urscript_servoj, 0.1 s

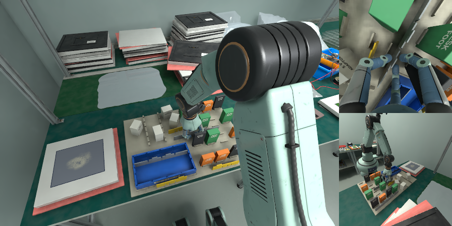R joints -2 26 111 -19 34 -163, 433 -30 796, 0 -18 -98, -100 -1 0, 21, tips 0 -18 147, 16 9 147, -16 10 147. Torso joints 191. Base. Camera 52 190 1437, 63 -17 -75, -26 -96 0
servoj([-0.0320, 0.4522, 1.9351, -0.3292, 0.6015, -2.8413])
rq_move(218)
set_thumb([0.000, -0.018, 0.147])
set_index([0.016, 0.009, 0.147])
set_middle([-0.016, 0.010, 0.147])
set_torso([0.191])
set_base([0.000, 0.000, 0.0000])

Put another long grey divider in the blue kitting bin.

servoj([-0.0321, 0.4516, 1.9367, -0.3298, 0.6002, -2.8403])
rq_move(222)
set_thumb([0.000, -0.016, 0.147])
set_index([0.013, 0.008, 0.147])
set_middle([-0.014, 0.008, 0.147])
